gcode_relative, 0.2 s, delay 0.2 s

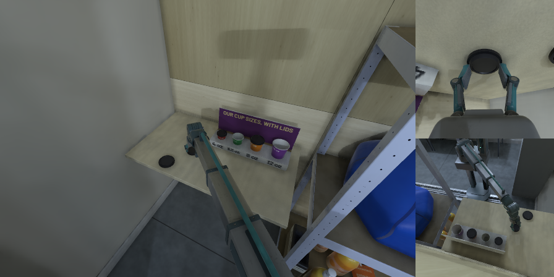R 700 648 24, 28 28 -92, -71 71 0, 58. Camera 31 208 783, 68 34 -65, 45 -89 0

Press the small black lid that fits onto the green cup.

G91 G1 X0.0 Y-0.1 Z7.9 A0.0 B0.0 C0.0 S47.0
